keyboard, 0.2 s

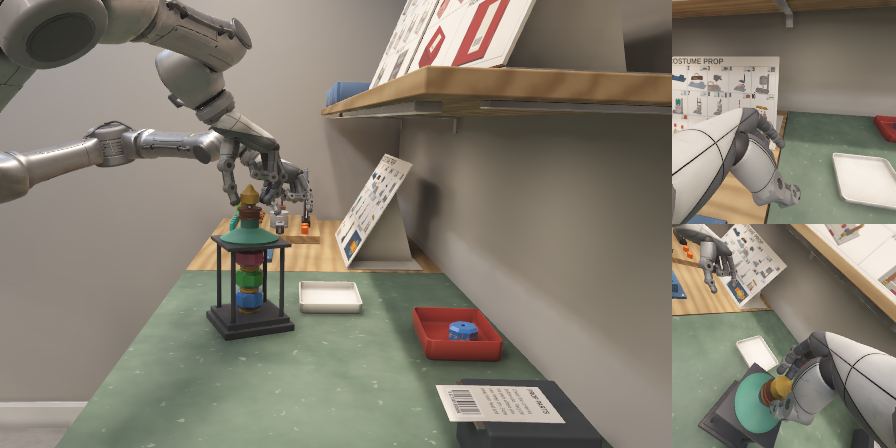R -142 130 960, 1 100 -2, 86 0 51, 39, tips 14 23 134, 26 78 136, 7 79 136, -11 43 71. L -92 198 1288, 26 84 -47, -87 0 -48, 40, tips 12 -12 134, 16 -89 135, 7 -47 80, -11 -43 71. Base. Camera 360, 1 18 98, 100 -3 0

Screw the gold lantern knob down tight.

R> q13 x1 L> x1
